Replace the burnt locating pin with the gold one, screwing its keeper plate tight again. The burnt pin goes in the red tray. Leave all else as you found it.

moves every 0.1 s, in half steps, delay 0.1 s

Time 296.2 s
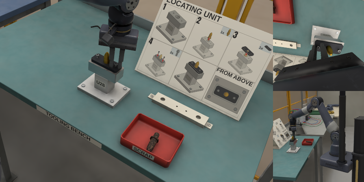C542 R500649444500600500403500474015e442552397

R498500499501382498500
R501500498501382498500
R499498497500380500500
R499498497500380500500
R498498499500382500500
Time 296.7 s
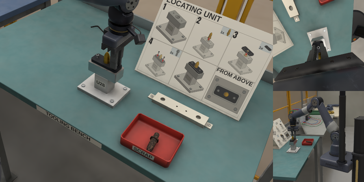C542 R500649444500600500482500402015e442552397

R498498499500382500500
R498500499500390500485
R499500497500432500500
R499498497500476500500
hold
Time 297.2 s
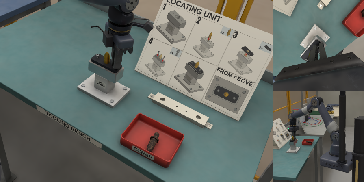C542 R500649444500600499544499410009e442552397

hold
hold
R500498500502550501500
R500498500502600501500
R500498500500616500500
R498498499500618500500
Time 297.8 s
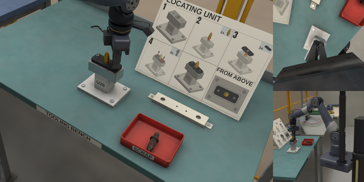C542 R500649444500600500498500400008e442552397

R498498499500620500500
R499498497500618500500
R499498497500620500500
R499498497500618500500
R499498497500618500500
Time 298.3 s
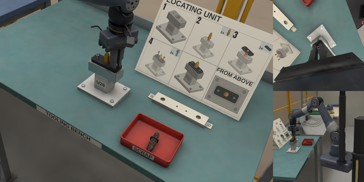C542 R500649444500600500409500459008e442552397

R499498497500618500500
R499498497499618502500
R498498499499620502500
R497498498500620500500
R497498498500618500500
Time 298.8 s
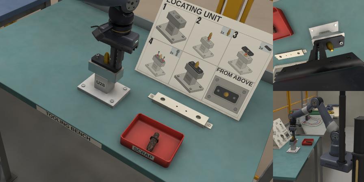C542 R500649444500600500423500564008e442552397

R497498498500620500500
R497498498500618500500
R497498498500618500500
R497498498500618500500
R497498498502620501500
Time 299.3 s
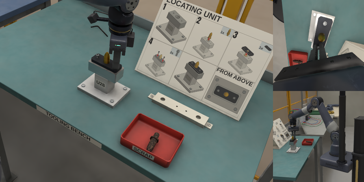C542 R500649444501600500535500594008e442552397

R498498499502620501500
R498500499500618500500
R497500501500620500500
R497500501502620501500
R497500501502618501500
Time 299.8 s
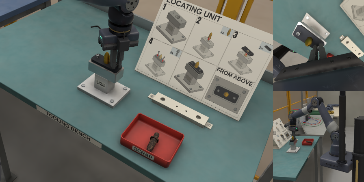C542 R500649444500600500598500519008e442552397

R498500499500618500500
R498500499500610500510
R498500499500568500506
R498500499500524500500
hold
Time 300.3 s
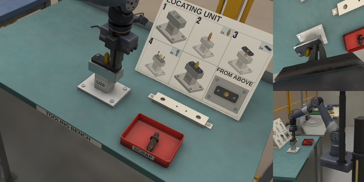C542 R500649444500600500578500437008e442552397

hold
R498500499500500500500
R500500500500492500500
R500500500500450500500
R498500499500406500500
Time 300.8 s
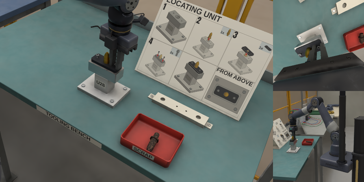C542 R500649444500600500587500451014e442552398

R499500497500386500500
R499498497500382500500
R499498497502382501500
R499498497502382501500
R499498497500380500500
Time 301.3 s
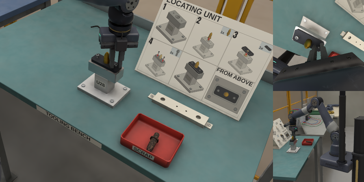C542 R500649444500600500589500546014e442552397

R498498499501380498500
R498500499501382498500
R499498497500382500500
R499498497500380500500
R501500498500380500500
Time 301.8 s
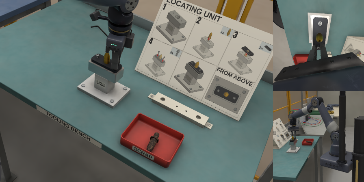C542 R500649444500600500486500599014e442552397

R499498497500382500500
R498498499500382500500
R498498499500380500500
R498498499500380500500
R499498497500382500500
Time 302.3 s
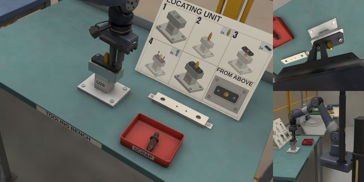C542 R500649444500600500409500540014e442552397

R499498497501380498500
R499498497501380498500
R499498497500384500500
R500500500500384500500
R498500499500380500500
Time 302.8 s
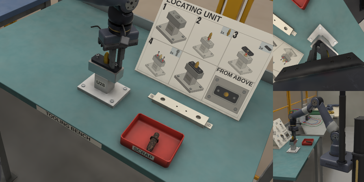C542 R500649444500600500431500427014e442552397

R498498499500380500500
R499498497500380500500
R499498497500382500500
R499498497500390500485
R498498499503432499500
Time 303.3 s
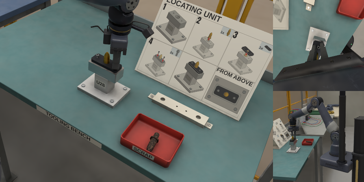C542 R500649444500600500525500403013e442552398

R498498499503474499500
R498498499500496500500
hold
hold
R498498499500550500500
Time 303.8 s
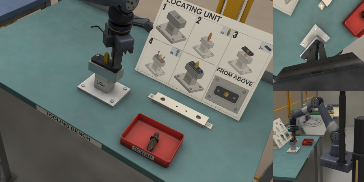C542 R500649444500600500544500410008e442552397

R498498499500600500500
R498500499500618500500
R498500499500618500500
R498500499500618500500
R498500499500620500500
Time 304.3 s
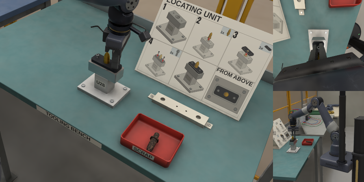C542 R500649444500600500454500411008e442552397

R499500497500618500500
R499500497500618500500
R499500497500618500500
R498500499500616500500
R498500499500616500500
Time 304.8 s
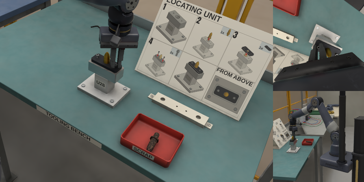C542 R500649444501600500401501513008e442552397

R498500499502620501500
R498500499502620501500
R497500498500618500500
R497500498499620502500
R497500498502618501500
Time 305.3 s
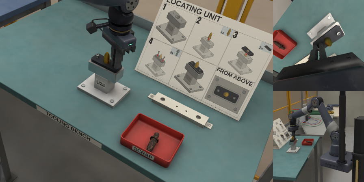C542 R500649444500600500470500595008e442552397

R497500498502618501500
R498500499500618500500
R498500499499620502500
R498500499502618501500
R498500499502618501500
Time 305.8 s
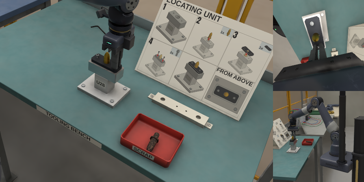C542 R500649444500600500573500568008e442552397

R498500499500618500500
R498500499500618500500
R498500499500618500500
R498500499500618500500
R498500499500610500510
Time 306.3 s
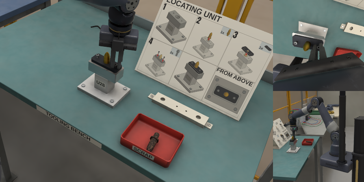C542 R500649444500600500597500474008e442552397

R498500499500570500506
hold
hold
R500500500500492500500
R500500500500450500500
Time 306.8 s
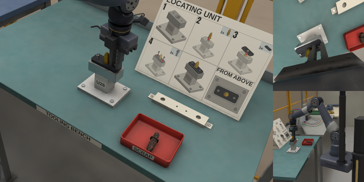C542 R500649444500600500579500439014e442552398

R499500497500404500500
R499500497500384500500
R499500497502382501500
R498500499502380501500
R498498499500380500500
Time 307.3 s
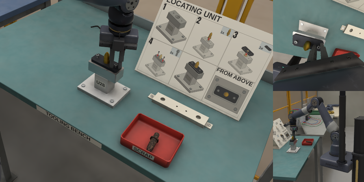C542 R500649444500600500594500535014e442552397

R498498499501380498500
R500498500501382498500
R499498497500382500500
R499498497500382500500
R499498497500380500500
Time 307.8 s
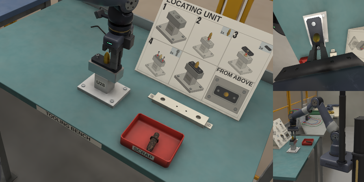C542 R500649444500600500509500600014e442552397

R498498499500380500500
R500498500500380500500
R501500498500380500500
R499500497500382500500
R499498497500380500500
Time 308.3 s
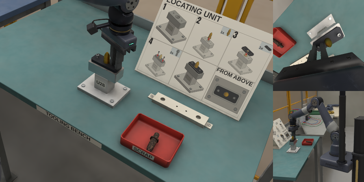C542 R500649444500600500420500559014e442552397

R498498499500382500500
R498498499500382500500
R499498497500380500500
R499498497500382500500
R499498497501382498500
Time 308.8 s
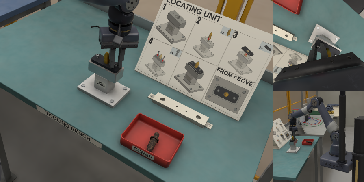C542 R500649444500600500411500454014e442552397

R498498499501380498500
R498498499500382500500
R498500499500380500500
R499500497500380500500
R499498497500388500485
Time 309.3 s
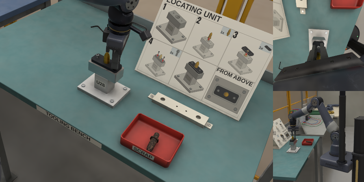C542 R500649444500600500504500400014e442552397

R499498497500432500500
R498498499502478501500
hold
hold
hold
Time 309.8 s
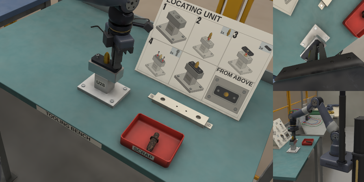C542 R500649444500600500544500410008e442552397

R500498500500550500500
R500498500500600500500
R500498500500618500500
R498498499500618500500
R498498499500618500500
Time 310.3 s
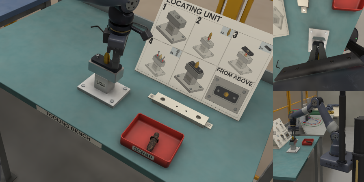C542 R500649444500600500466500406008e442552397

R499498497500620500500
R499498497500620500500
R499498497500618500500
R499498497500620500500
R498498499500620500500
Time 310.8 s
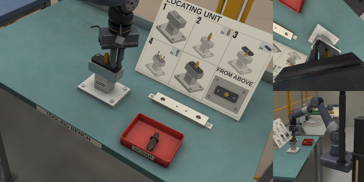C542 R500649444500600500400500503008e442552397

R498498499499618502500
R498498499499618502500
R497498498500618500500
R497498498500618500500
R497500498500618500500
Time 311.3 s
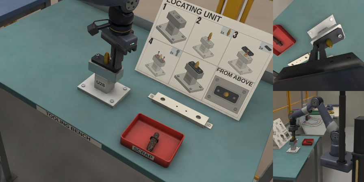C542 R500649444500600500449500586008e442552397

R497500498502620501500
R497500498502620501500
R497500498500618500500
R497500498500618500500
R498500499502618501500
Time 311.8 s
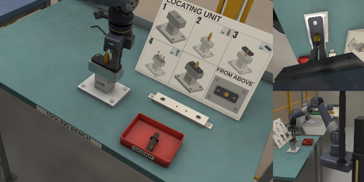C542 R500649444501600500556500583008e442552397

R498500499502618501500
R497500501500618500500
R497500501500618500500
R497500501502620501500
R498500499502620501500
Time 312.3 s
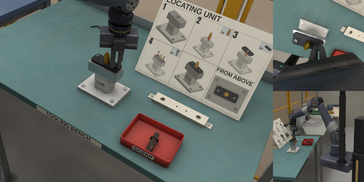C542 R500649444500600500599500486008e442552397

R498500499500612500510
R498500499500568500507
R498500499500524500500
hold
R500500500500492500500
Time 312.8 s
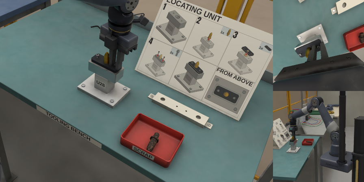C542 R500649444500600500578500438015e442552397

R500500500500450500500
R499500497502406501500
R499500497502384501500
R499500497500380500500
R498500499501382498500
